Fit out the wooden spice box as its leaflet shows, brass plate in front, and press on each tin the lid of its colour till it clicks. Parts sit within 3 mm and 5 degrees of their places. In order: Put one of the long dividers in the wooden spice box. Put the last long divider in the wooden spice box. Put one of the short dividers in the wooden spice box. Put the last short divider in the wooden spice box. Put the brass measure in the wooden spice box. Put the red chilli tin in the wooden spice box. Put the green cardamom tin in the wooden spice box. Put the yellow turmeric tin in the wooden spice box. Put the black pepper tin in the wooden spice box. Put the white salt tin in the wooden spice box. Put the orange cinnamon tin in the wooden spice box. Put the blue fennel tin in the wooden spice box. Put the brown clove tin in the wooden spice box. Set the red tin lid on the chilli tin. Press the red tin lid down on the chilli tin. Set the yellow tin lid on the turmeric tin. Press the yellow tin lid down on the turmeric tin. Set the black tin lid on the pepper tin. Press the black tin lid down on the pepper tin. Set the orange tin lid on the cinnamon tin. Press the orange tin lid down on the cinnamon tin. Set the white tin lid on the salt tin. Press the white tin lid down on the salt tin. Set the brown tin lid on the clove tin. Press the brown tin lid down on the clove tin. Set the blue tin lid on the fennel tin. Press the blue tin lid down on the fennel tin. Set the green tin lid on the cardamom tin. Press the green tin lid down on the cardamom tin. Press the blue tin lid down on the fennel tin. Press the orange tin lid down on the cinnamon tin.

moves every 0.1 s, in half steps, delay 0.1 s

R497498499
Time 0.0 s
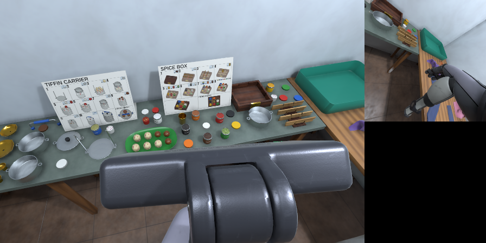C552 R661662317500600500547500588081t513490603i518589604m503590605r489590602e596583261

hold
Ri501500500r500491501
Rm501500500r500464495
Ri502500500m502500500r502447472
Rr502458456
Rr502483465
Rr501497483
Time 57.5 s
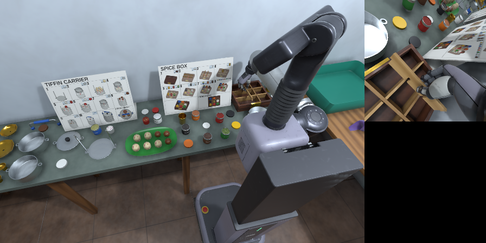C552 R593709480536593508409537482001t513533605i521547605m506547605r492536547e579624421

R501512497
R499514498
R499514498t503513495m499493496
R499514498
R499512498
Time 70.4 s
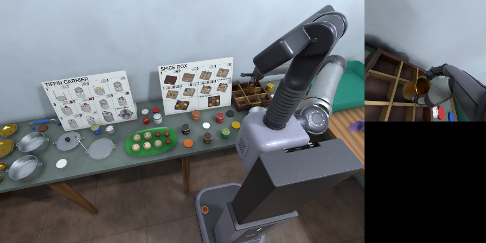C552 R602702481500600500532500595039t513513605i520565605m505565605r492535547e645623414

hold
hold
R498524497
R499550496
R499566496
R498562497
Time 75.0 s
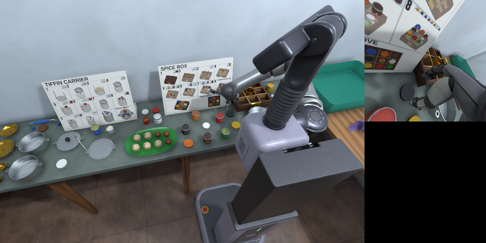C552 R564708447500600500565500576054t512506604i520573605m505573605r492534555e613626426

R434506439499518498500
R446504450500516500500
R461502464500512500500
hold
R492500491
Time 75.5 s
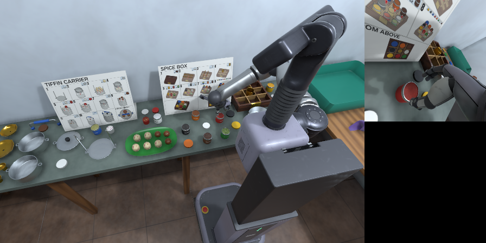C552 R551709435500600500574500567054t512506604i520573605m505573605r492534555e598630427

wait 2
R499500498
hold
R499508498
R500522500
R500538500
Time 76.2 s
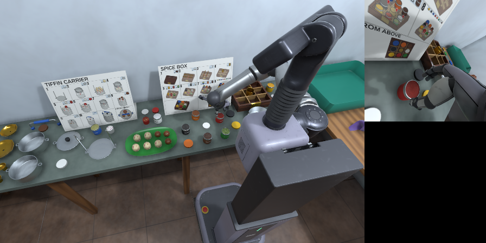C552 R550710434500600500575500566054t512506604i520573605m505573605r492534555e596630427

R498548501e491530501
R500544500t500505500i500495500m500495500e494532502
R500532500
Rt500505500i500495500m500495500
R499506498500500500500t500504500i500495500m500495500
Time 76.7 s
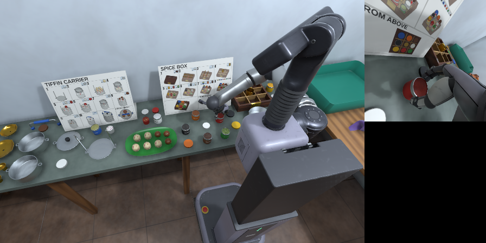C552 R550718434500600500575500566047t512509604i520569605m505570605r492534555e595636427

Rt500504500i500495500m500495500
Rt500499500i500498500m500495500
Rt501504500m500498500
R499500498t501511499i499496500m500497499r500500498
Rt501516498i499494499m500495498
Rr500500498
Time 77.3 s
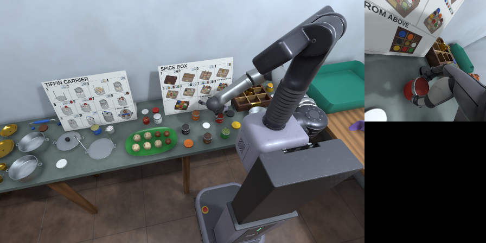C552 R550719434500600500575500566041t513511605i520565606m505565606r492534555e595636427

Rt501515497i500492498m500492498r500500498
Ri500492499r500500498
Rr500500498
Ri499492499r500500498
hold
R500500500r500500498
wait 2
R500484500r500501498
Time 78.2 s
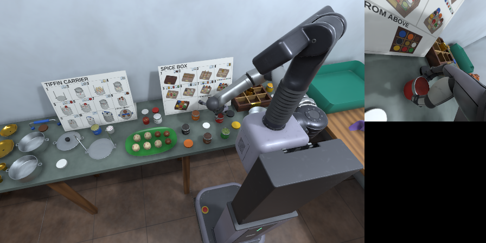C552 R550719435500600500575500566040t513513604i520565605m506565605r492534549e595636427

R503466501
R515440507
R530424516e550448499
R563430535e581448498
R591446552e603460495
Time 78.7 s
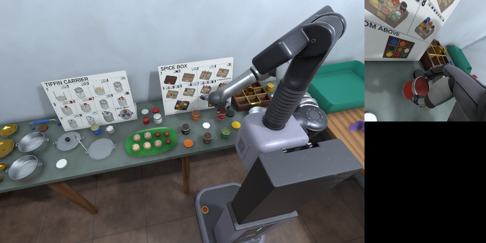C552 R553710436500600500575500566040t513513604i520565605m506565605r492535547e598631427

R612464564e616468489
R619474569e617474480
R621478567e615478473
R621480567e610484466
R620478566e607488461
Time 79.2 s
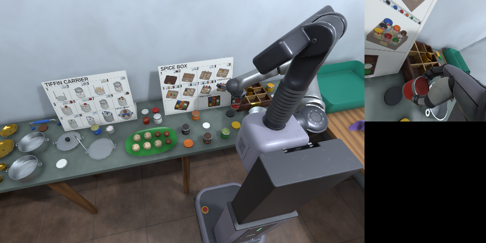C552 R573703448500600500575500566040t513513604i520565605m506565605r492535547e621624425

R617478565e596492459
R609480561e581494459
R598482554e571502461
R579486545e552502469
R561488536e539504476
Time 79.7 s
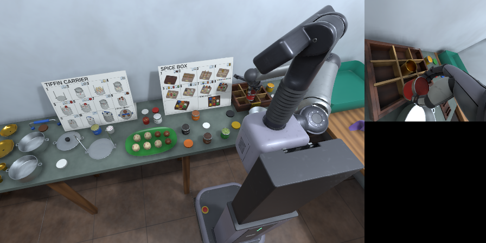C552 R598699463500600500575501566040t513513604i520565605m506565605r492535547e640622417

R537492523
R518494509
hold
hold
hold
hold
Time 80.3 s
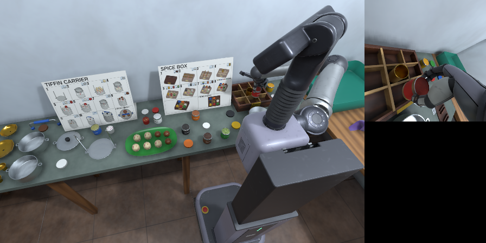C552 R605698467500600500575500566040t513513604i520565605m506565605r492535547e645623413

hold
hold
R496498498
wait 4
R497516499
R496538498
R496558498
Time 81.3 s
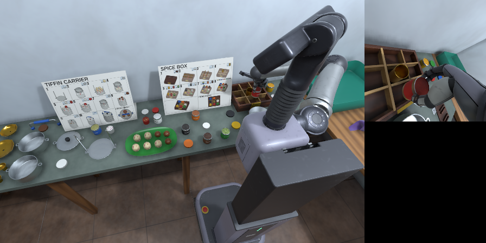C552 R605699466500600500575500566040t513513604i520565605m506565605r492535547e645623414

R496566498
R499564498
R499556498
R499542498
R498530497
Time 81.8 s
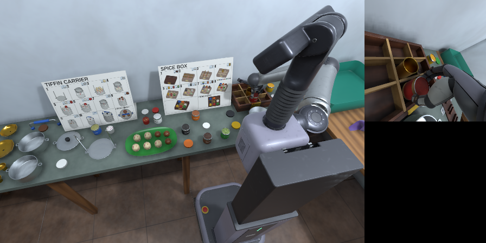C552 R605711467500600500575500566040t513513604i520565605m506565605r492535547e641627417

R499516498
hold
hold
R499500498t500512498i499494499m500495499r500501500
Rt500504500i500498500m500498500
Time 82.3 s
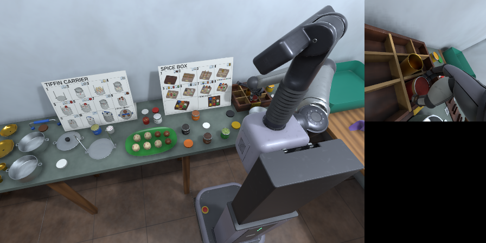C552 R605715466500600500575500566040t512512604i520565605m506565605r492536547e640629418

Rt500499500i500501500m500501500r500499500
Rt500498500i500502500m500502500r500499500
Rt500497500i500503500m500503500
Rt500496500i500504500m500504500
Rt500497500i500504500m500504500r500500501
Rr500499504
R499486498r500500505
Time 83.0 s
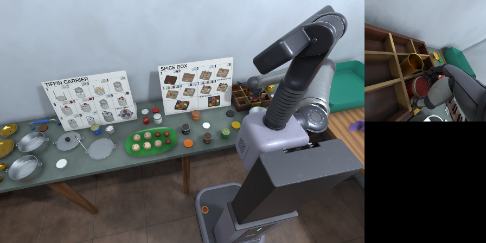C552 R605715466500600500575500566048t512508604i520569605m506569605r492535547e640629418

R499466498r500499505e515492490
R489450488t500498500i500502500m500502500r500500504e514482488
R473448468500498500500e506476491
R451460442500494500500r500500502e496480498
R429478418500492500500
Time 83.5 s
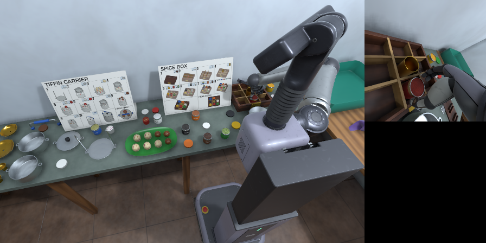C552 R603709465500600500575500566054t512506604i520572605m506572605r492534554e642627417

R415492401500492500500
R411502394499492498500
R407506392499492498500
R407506392500490500500e424508535
R407506392498490501500e416516533
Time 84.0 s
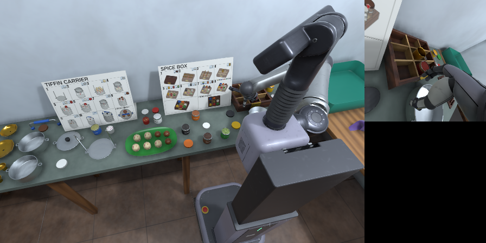C552 R589707448500600500572500570055t512505604i520573605m506573605r492534555e634624420

R408506391498490501500e405520531
R408506391498492501500e390522527
R407506392500492500500e383524524
R413506397500492500500e385530516
R420504407500492500500e391534507
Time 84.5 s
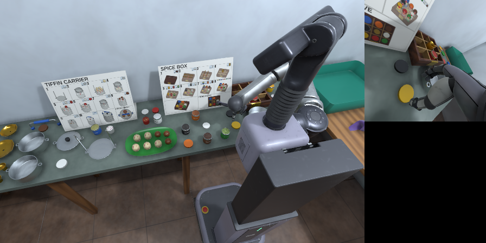C552 R568709424500600500566500575055t512505604i520573605m506573605r492534555e614628427

R433504420498492501500
R443504435e431544499
R461502454500496500500e457554498
R478502474
R490500490
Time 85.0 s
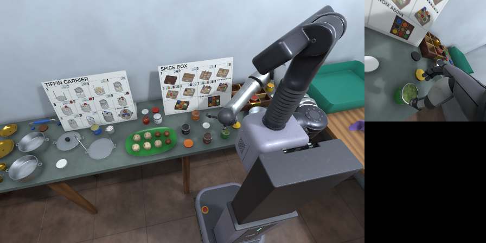C552 R555709409500600500563500578055t512505604i520573605m506573605r492534555e595636427

hold
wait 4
R502500499
hold
hold
R500500500
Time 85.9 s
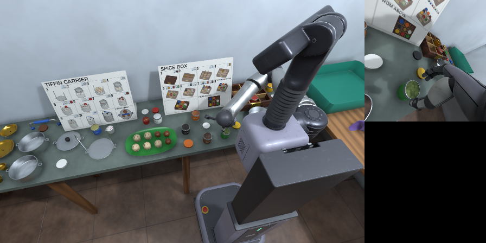C552 R554710406500600500562500578055t512505604i520573605m506573605r492534555e595639427

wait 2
R500514500
R501530502
R500546500e497534499
R500548500t500505500i500495500m500496500e499542498
R499538498t500506500i500494500m500495500
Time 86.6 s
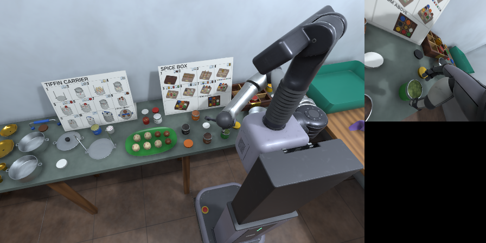C552 R554714407500600500563500578055t512505604i520573605m506573605r492534555e594641427

R500524500t500506500m500495500
Rt500505500i500495500m500495500
R499504498t500504500i500495500m500495500
Rt500499500i500495500m499500500
Rt501504500i499499500m500499500
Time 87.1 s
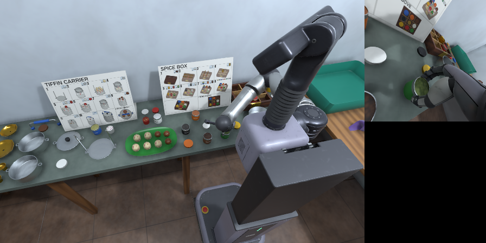C552 R554719407500600500562500578042t512511604i520565605m506566605r492534555e594645427

Rt501510499i499497500m500496499r500500498
Rt501516498i499495499m500493498
Ri499494499r500500497
Rt501515498i499492499m500492499
Rr500500498
Rr500500498
R500492500r500500498
R500476500
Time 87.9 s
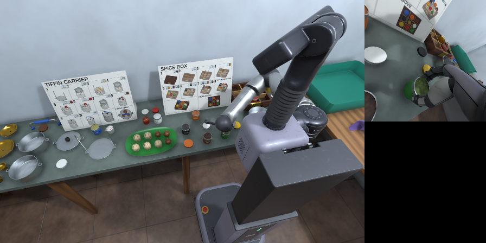C552 R554719407500600500562500578039t513513604i520564605m505565605r492534551e594646427

R506456505r500500498
R520438518
R540428538e546394500
R561428558r500501499e580382496
R577434571e605394487
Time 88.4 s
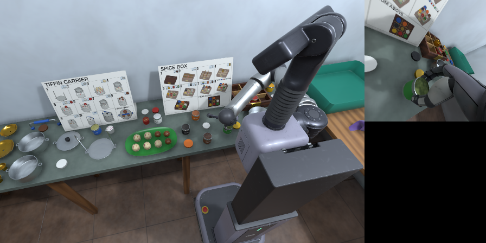C552 R558709411500600500562500578039t513512604i520564605m505565606r492534549e599638428

R587444578e633430479
R591456583i500493499r500501499
R594468588
R594480588
R595488590e622494448
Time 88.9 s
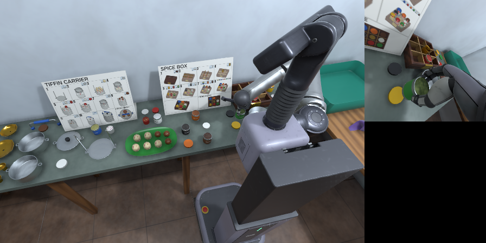C552 R574700426500600500562500578039t513513604i521564605m505565606r492536547e623621423

R597494589e611506446
R597496589e600512444
R597498589e586514446
R595498590e572514449
R595498590e562518453
